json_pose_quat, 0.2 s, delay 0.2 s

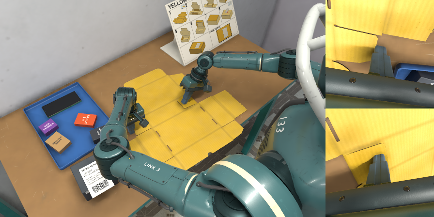R 562 -64 23, 2 42 -91, -1 91 42, 0. L 563 201 12, 1 1 -100, 0 100 1, 0. Base. Camera 3 415 879, 52 -34 -78, -55 -83 -1
{"right": {"position": [0.562, -0.064, 0.023], "rotation": [0.009, -0.001, 0.976, 0.217], "gripper": 0.000}, "left": {"position": [0.563, 0.201, 0.012], "rotation": [0.007, 0.001, 1.000, 0.004], "gripper": 0.000}, "base": [0.000, 0.000, 0.000]}

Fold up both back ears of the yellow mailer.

{"right": {"position": [0.562, -0.064, 0.017], "rotation": [0.008, -0.001, 0.976, 0.216]}, "left": {"position": [0.563, 0.181, 0.042], "rotation": [0.002, 0.005, 1.000, -0.007]}}
